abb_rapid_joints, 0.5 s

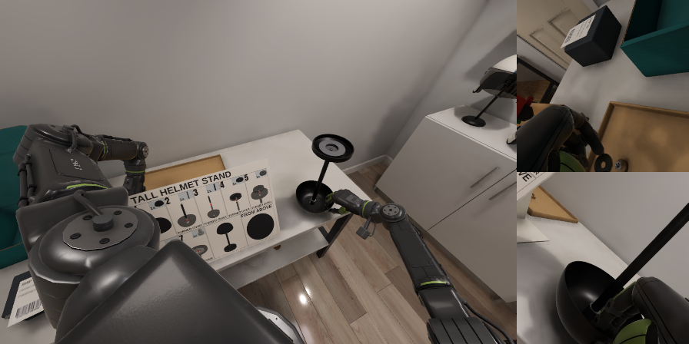R joints 48 5 -49 45 93 -47 -72, 571 69 49, 9 35 -93, 25 90 37, 0, tips 14 37 124, 23 50 124, 6 52 126, -10 43 56, -22 41 51. L joints 64 86 -114 57 113 -85 160, 133 665 54, 3 -8 -100, 94 33 0, 10, tips 18 -29 107, 18 -63 108, 6 -45 65, -10 -41 58, -22 -41 52. Torso joints 464. Base. Head 37 46. Camera 87 52 673, 55 41 -73, 60 -80 0
T_ROB_R: MoveAbsJ [47.6,4.5,-49.4,45.0,92.8,-47.4,-72.3], vmax, fine, tool0;
T_ROB_R: g_MoveTo 0.0;
T_ROB_R: Set_thumb [14.2,37.4,124.0];
T_ROB_R: Set_index [22.8,50.1,124.2];
T_ROB_R: Set_middle [6.2,51.9,125.8];
T_ROB_R: Set_ring [-10.3,42.8,56.2];
T_ROB_R: Set_little [-21.9,41.4,51.1];
T_ROB_L: MoveAbsJ [63.9,86.5,-114.4,56.7,112.7,-84.7,159.8], vmax, fine, tool0;
T_ROB_L: g_MoveTo 9.7;
T_ROB_L: Set_thumb [17.6,-29.3,106.8];
T_ROB_L: Set_index [18.1,-63.3,108.0];
T_ROB_L: Set_middle [6.4,-44.7,65.2];
T_ROB_L: Set_ring [-9.9,-41.3,57.9];
T_ROB_L: Set_little [-21.6,-41.0,52.2];
Set_torso [463.9];
Set_base [0.0,0.0,0.0];
Set_head [36.9,46.4];

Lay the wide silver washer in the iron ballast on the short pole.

T_ROB_R: MoveAbsJ [47.6,4.7,-49.5,45.3,92.7,-47.4,-72.1], vmax, fine, tool0;
T_ROB_R: g_MoveTo 0.5;
T_ROB_R: Set_thumb [16.5,48.7,120.1];
T_ROB_R: Set_index [20.9,42.8,120.5];
T_ROB_R: Set_middle [5.8,48.0,123.8];
T_ROB_R: Set_ring [-10.6,42.3,55.7];
T_ROB_R: Set_little [-21.5,41.3,51.0];
T_ROB_L: MoveAbsJ [69.7,83.9,-108.9,62.2,100.0,-89.9,150.3], vmax, fine, tool0;
T_ROB_L: g_MoveTo 0.0;
T_ROB_L: Set_thumb [18.2,-31.8,105.0];
T_ROB_L: Set_index [18.7,-59.3,106.0];
T_ROB_L: Set_middle [6.4,-44.7,65.1];
T_ROB_L: Set_ring [-10.0,-41.0,58.4];
T_ROB_L: Set_little [-21.2,-40.6,52.7];
